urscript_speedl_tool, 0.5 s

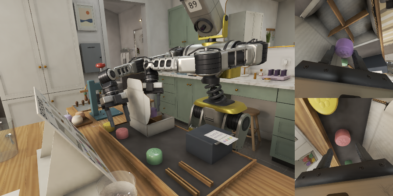R -134 281 697, 24 93 -29, 78 -1 63, 68. L 2 248 750, -6 93 -37, 98 -1 -18, 53. Base. Camera 363, -2 25 97, 100 6 0

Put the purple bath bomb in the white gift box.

speedl(in_tool([0.024, 0.001, 0.056, 0.01, -0.01, -0.02]), a=5) # right
rq_move(97) # right
speedl(in_tool([-0.003, -0.024, 0.048, 0.02, 0.00, 0.01]), a=5) # left
rq_move(147) # left
set_base([0.000, 0.000, 0.000])
